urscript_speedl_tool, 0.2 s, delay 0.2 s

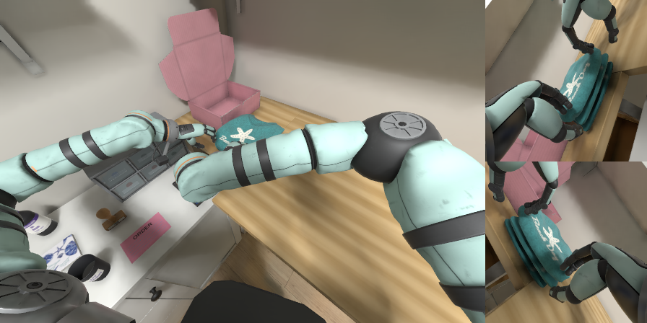R -24 365 313, 28 91 31, 33 -39 86, 30, tips 12 18 105, 18 60 105, 4 61 105. L -136 364 400, 22 91 35, -87 35 -35, 30, tips 13 -18 104, 18 -60 105, 3 -61 105. Base. Camera 441, -4 76 65, 100 5 0

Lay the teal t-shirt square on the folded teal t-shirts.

speedl(in_tool([-0.004, -0.015, -0.067, 0.14, 0.05, -0.01]), a=5) # right
rq_move(159) # right
set_thumb([0.000, 0.000, 0.000]) # right
set_index([0.000, 0.000, 0.000]) # right
set_middle([0.000, 0.000, 0.000]) # right
speedl(in_tool([0.010, 0.011, -0.064, -0.11, 0.09, 0.04]), a=5) # left
rq_move(160) # left
set_thumb([0.000, 0.000, 0.000]) # left
set_index([0.000, 0.000, 0.000]) # left
set_middle([0.000, 0.000, 0.000]) # left
set_base([0.000, 0.000, 0.00])
